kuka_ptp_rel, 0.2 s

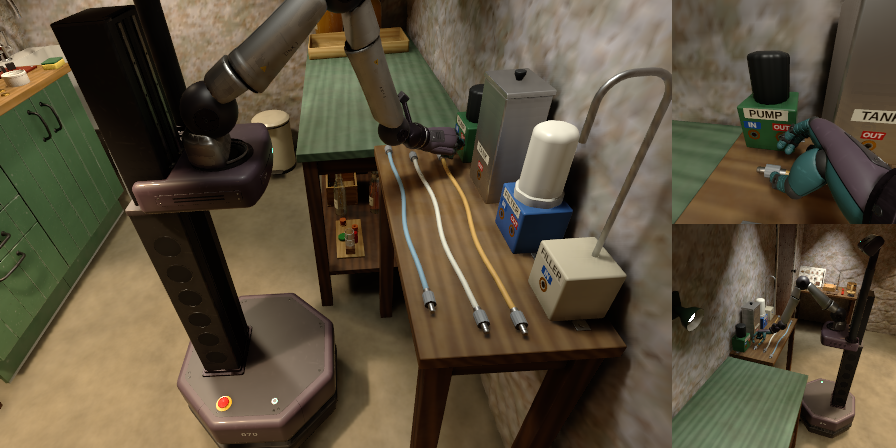R joints -7 54 9 105 -16 -39 45, 616 223 849, 24 62 -75, 97 -14 19, 34, tips 15 22 124, 24 72 125, 6 71 125, -10 40 66, -21 39 60. Torso joints 679. Base. Camera 333 -790 1402, -3 78 -62, 100 -2 -7

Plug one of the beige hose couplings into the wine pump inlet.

PTP_REL {A1 -0.96, A2 2.13, A3 -0.14, A4 -1.13, A5 1.15, A6 -1.01, A7 -0.80}
GRIP(34.8)
